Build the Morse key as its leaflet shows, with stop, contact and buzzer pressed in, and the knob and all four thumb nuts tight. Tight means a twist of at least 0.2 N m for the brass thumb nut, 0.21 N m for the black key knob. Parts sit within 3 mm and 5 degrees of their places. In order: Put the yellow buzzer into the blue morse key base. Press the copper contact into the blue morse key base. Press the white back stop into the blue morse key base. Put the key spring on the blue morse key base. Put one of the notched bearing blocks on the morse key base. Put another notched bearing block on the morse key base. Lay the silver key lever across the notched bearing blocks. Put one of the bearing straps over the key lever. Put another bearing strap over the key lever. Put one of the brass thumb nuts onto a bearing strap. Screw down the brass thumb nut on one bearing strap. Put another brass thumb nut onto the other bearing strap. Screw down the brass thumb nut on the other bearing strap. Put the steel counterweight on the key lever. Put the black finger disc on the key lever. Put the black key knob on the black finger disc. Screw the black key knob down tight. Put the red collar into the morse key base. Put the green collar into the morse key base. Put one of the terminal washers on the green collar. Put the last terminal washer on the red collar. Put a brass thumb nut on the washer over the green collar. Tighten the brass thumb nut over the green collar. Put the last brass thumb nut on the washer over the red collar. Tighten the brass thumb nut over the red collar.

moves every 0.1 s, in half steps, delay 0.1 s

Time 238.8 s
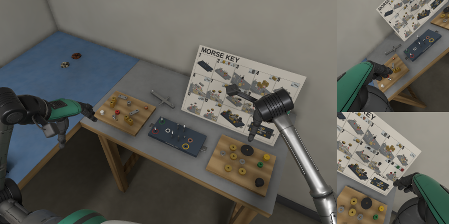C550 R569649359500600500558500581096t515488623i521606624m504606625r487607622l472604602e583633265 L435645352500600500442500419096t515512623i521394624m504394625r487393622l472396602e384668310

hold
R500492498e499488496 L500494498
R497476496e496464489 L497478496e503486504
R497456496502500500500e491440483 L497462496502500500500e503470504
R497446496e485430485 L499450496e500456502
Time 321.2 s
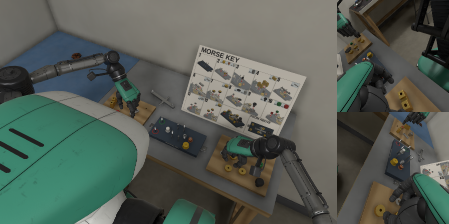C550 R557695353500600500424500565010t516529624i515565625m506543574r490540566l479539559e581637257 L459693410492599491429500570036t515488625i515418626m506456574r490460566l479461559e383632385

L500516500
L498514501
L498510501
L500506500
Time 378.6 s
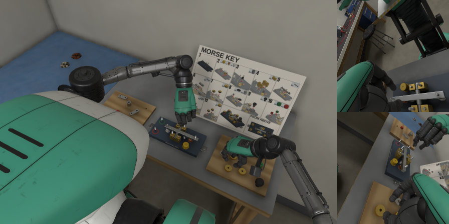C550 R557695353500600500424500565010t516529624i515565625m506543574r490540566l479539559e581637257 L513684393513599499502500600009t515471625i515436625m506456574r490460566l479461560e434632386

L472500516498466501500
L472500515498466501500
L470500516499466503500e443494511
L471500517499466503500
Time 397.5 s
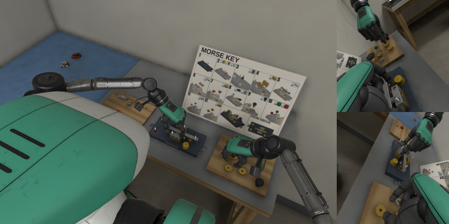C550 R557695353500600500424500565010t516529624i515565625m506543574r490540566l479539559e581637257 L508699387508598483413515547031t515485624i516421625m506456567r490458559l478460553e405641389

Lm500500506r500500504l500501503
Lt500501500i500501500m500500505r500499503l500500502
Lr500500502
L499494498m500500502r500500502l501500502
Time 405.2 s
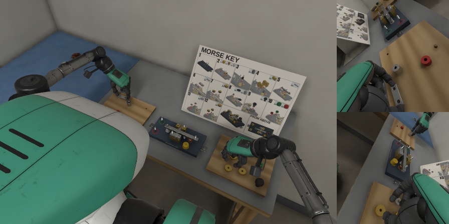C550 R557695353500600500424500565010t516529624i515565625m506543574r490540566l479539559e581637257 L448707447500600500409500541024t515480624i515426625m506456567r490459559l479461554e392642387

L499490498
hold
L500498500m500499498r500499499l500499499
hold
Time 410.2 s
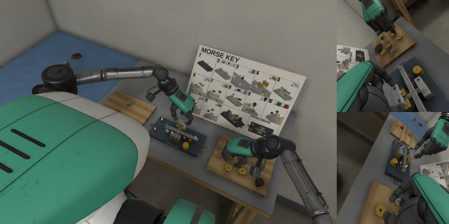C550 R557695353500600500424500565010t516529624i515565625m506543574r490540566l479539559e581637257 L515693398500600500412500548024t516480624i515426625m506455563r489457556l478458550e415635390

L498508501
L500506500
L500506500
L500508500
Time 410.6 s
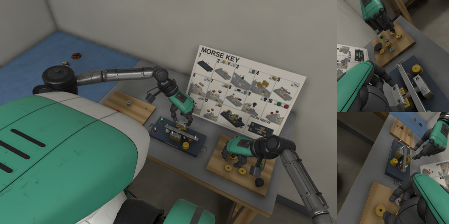C550 R557695353500600500424500565010t516529624i515565625m506543574r490540566l479539559e581637257 L515694398500600500412500548024t516480624i515426625m506455563r489457556l478458550e416636390

L498510501
L498508501
L498508501
L500508500
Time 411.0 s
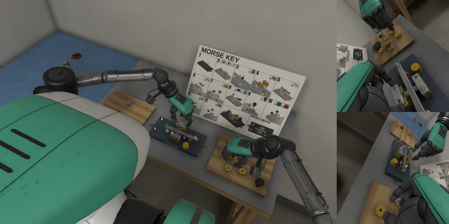C550 R557695353500600500424500565010t516529624i515565625m506543574r490540566l479539559e581637257 L515696399500600500412500548024t516480624i515426625m506455563r489457556l478458550e416637390

L500508500t500490498
L500506500
L500508500
L500508500
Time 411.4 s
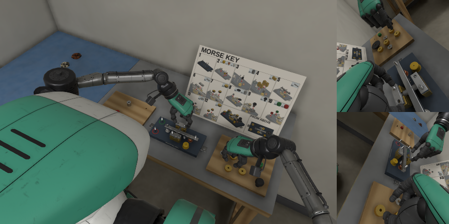C550 R557695353500600500424500565010t516529624i515565625m506543574r490540566l479539559e581637257 L515698399500600500412500548024t516480624i515426625m506455563r489457556l478458550e416638390

L500508500
L500506500
hold
hold
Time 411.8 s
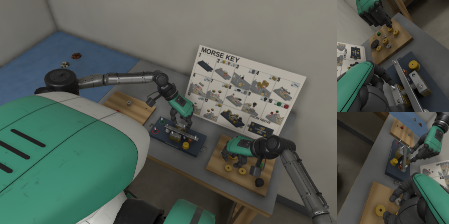C550 R557695353500600500424500565010t516529624i515565625m506543574r490540566l479539559e581637257 L515699399500600500412500548024t516480624i515426625m506455563r489457556l478458550e416638390

hold
Rt499493501i499506500 L500500500t500495499i501505499
Lt500499500i500500501
Ri500505500 Lt500501500i500499500
Lt500502500i500499500
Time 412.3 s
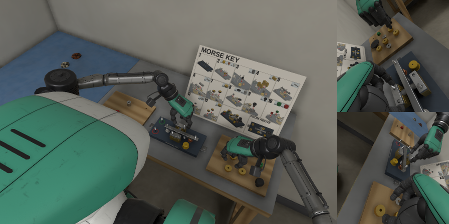C550 R557695353500600500424500565019t515523625i515571625m506543574r490540566l479539559e581637257 L515699399500600500412500548026t516481624i515424626m506455563r489457556l478458550e416638390

Lt500502500i500498499
Lt500503500i500497500
Lt500503500i500497500
Lm500501505r500502504l500501503
Lm500501506r500501503
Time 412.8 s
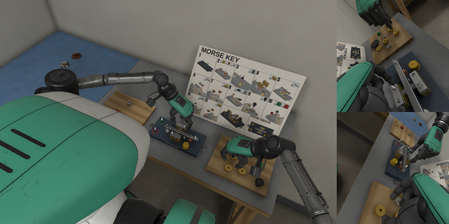C550 R557695353500600500424500565020t515522625i515571625m506543574r490540566l479539559e581637257 L515699399500600500412500548031t516484624i515421626m506455563r489457556l478458551e416638390

Lt499501500m500500506r500502506l501502506
Lm500500506l501501503
Lm500500505
L499496498r500500502l500500502
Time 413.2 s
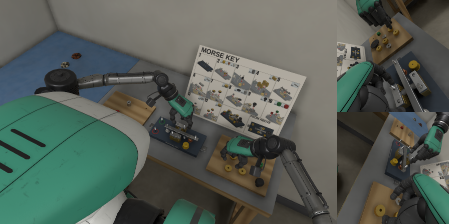C550 R557695353500600500424500565020t515522625i515571625m506543574r490540566l479539559e581637257 L515699399500600500412500548032t515485624i515421626m506456572r490460562l478460556e416638390

L499490498m500500502
L500478500r500500502
L500466500r500500502l501500502e498478501
L492456502
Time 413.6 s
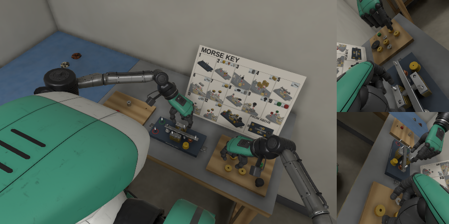C550 R557695353500600500424500565020t515522625i515571625m506543574r490540566l479539559e581637257 L515696398500600500412500548032t515485624i515421626m506456574r490460564l478461558e416636390

R500502500 L477450512r500500502
R499506498 L457460526
R498506501 L438474541
R498510501 L423490551e444496500
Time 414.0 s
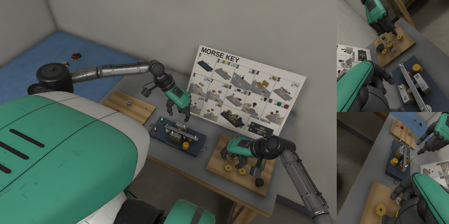C550 R557696353500600500424500565020t515522625i515571625m506543574r490540566l479539559e581637258 L508687402500600500412500548032t515485624i515420626m506456574r490460566l479461559e408633390

R500512500 L417500552
R499514498 L417502552
R500514500 L421502552
R500516500 L419502553e457496491
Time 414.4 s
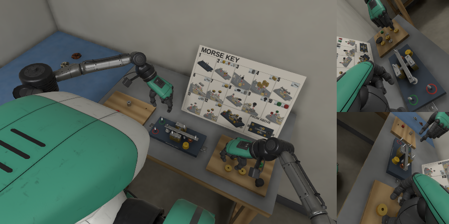C550 R557699353500600500424500565020t515522625i515571625m506543574r490540566l479539559e581638258 L490687414500600500412500548032t515485624i515421626m506456574r490460566l479461559e396634389

R500516500 L415500553
R500516500 L414498551
R500518500 L419502548
R500516500 L427510547
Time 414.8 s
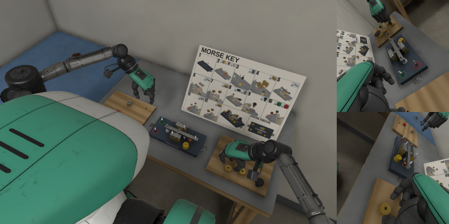C550 R557703353500600500424500565020t515522625i515571625m506543574r490540566l479539559e581639259 L472687425500600500412500548032t515485624i515421626m506456574r490460566l479461559e388634387

R500514500 L438522541
R500512500 L452528534e492504497
R499510498 L465530527
R499506498 L476524519
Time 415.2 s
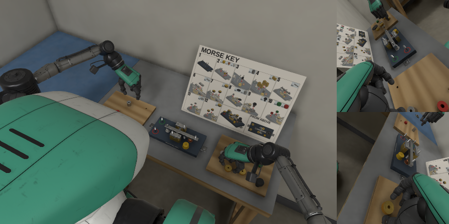C550 R557706353500600500424500565020t515522625i515571625m506543574r490540566l479539559e581641259 L459692433500600500412500548032t515485624i515421626m506456574r490460566l479461559e386635386

R500502500 L485516510
L491510505
hold
hold
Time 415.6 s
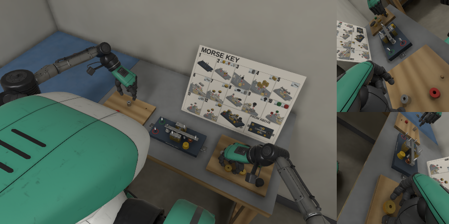C550 R557707353500600500424500565020t515522625i515571625m506543574r490540566l479539559e581641259 L456695435500600500412500548032t515485624i515421626m506456574r490460566l479461559e386636386

L500498500
hold
Rt501508500i500495500
Ri500489500
Rt500508499
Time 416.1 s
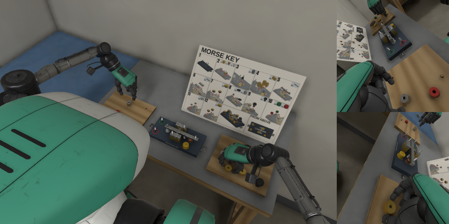C550 R557707353500600500424500565012t515527625i515567626m506543574r490540566l479539559e581641259 L456695435500600500412500548032t515485624i515421626m506456574r490460566l479461559e386636386

Rt500503500i500497500
Rt500507498i500496498m500500499
Rt501512497i501490497m500500497r500500497l500500498
Rt501516495i502486495l501500497
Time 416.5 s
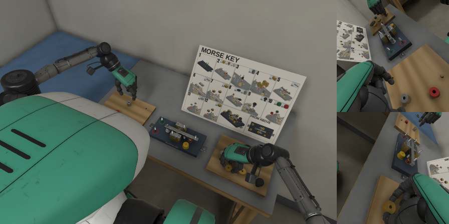C550 R557707353500600500424500565010t515529625i515565625m506544573r490540565l478539559e581641259 L456695435500600500412500548032t515485624i515421626m506456574r490460566l479461559e386636386

Rm500500497r500500497
Rt501515496i502485496m500500497r500500497l501501498
Rm500500497l501500498
Rm500500497r500500497l500500498
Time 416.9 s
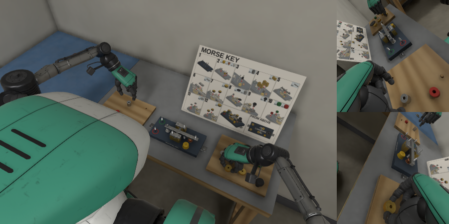C550 R557707353500600500424500565009t515530624i515565626m506544569r490540561l479540555e581641259 L456695435500600500412500548032t515485624i515421626m506456574r490460566l479461559e386636386

hold
Rm500500497r500501497l500500498
hold
R500494500m500500497r500501498l500501498
R500488500
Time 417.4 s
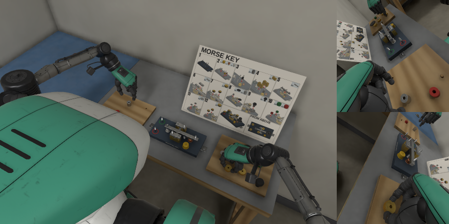C550 R557707353500600500424500565009t515530624i515565626m506544566r490541558l479540553e581640259 L456695435500600500412500548032t515485624i515421626m506456574r490460566l479461559e386636386

R501484497
R501484497m500501498r500501499l500501499
R500484500
R500478500
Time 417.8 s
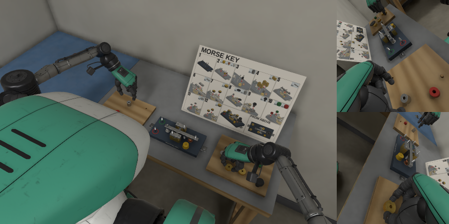C550 R557703353500600500424500565009t515530624i515565626m506544563r490542557l478541551e581640258 L456695435500600500412500548032t515485624i515421626m506456574r490460566l479461559e386636386

R500468500r499501499
R498454501500502500500
R493442504500504500500
R476444515500508500500
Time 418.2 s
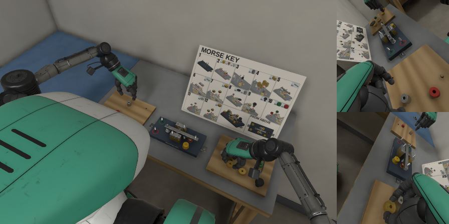C550 R557695353500600500424500565010t515530624i515565626m506545562r490543556l478541551e581638257 L456695435500600500412500548032t515485624i515420626m506456574r490460566l479461559e386636386

R453460531500514500500
R434478543500516500500e504498538
R426490549500516500500
R426498552500518500500
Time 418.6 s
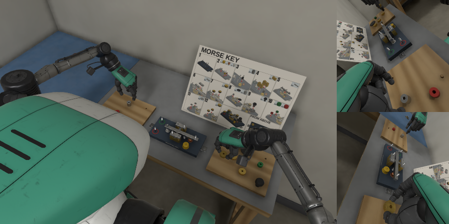C550 R546688360500600500431500573010t515530624i515565626m506545562r489543556l478541551e581637265 L456695435500600500412500548032t515485624i515421626m506456574r490460566l479461559e386636386

R426502552500518500500
R426500552500518500500
R425500550502518499500
R425500550503518501500
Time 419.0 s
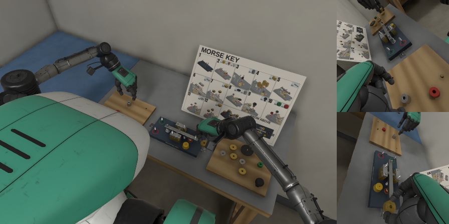C550 R530688372500600499442501581010t515530624i515565626m506545562r489543556l478541551e580640279 L456695435500600500412500548032t515485624i515421626m506456574r490460566l479461559e386636386

R424500553503516501500e480504575
R429502550500516500500
R437504544500514500500
R449512533502510499500
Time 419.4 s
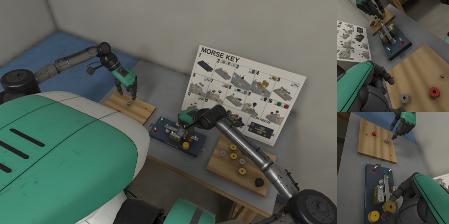C550 R514689383500600499452501588010t515530624i515565626m506545562r489543556l478541551e575642295 L456695435500600500412500548032t515485624i515421626m506456574r490460566l479461559e386636386

R461516525502506499500
R473514518
R483508511
R492504506
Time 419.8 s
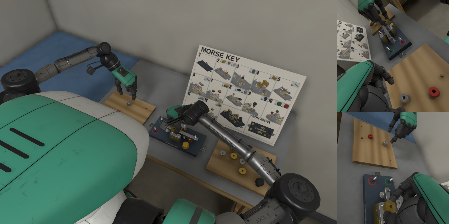C550 R506692388500600500455501589010t515530624i515565626m506545562r489543556l478541551e571644302 L456695435500600500412500548032t515485624i515421626m506456574r490460566l479461559e386636386

hold
hold
hold
R501500497
R498500496
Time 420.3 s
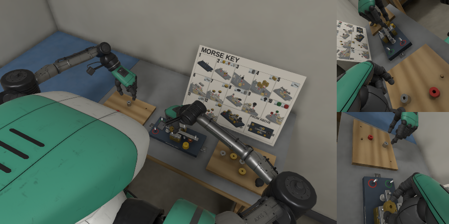C550 R506692388500600500455500589010t515530624i515565626m506545562r489543556l478541551e571644302 L456695435500600500412500548032t515485624i515420626m506456574r490460566l479461559e386636386

R498500496
R499502498
R499504498
R500504500
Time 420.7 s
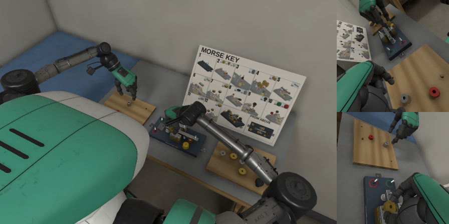C550 R505693388500600500455500589010t515530624i515565626m506545562r489543556l478541551e571644302 L456695435500600500412500548032t515485624i515420626m506456574r490460566l479461559e386636386

R500502500
R500502500
R499504498
R500504500
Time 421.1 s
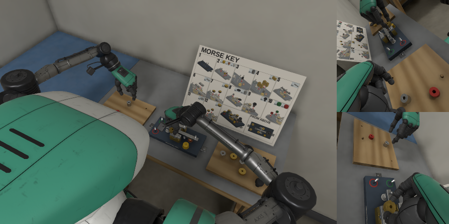C550 R505694388500600500455500589009t515530624i515565626m506545562r489543556l478541551e571645302 L456695435500600500412500548032t515485624i515420626m506456574r490460566l479461559e386636386

R500504500
R500504500
hold
R499500498i503484495
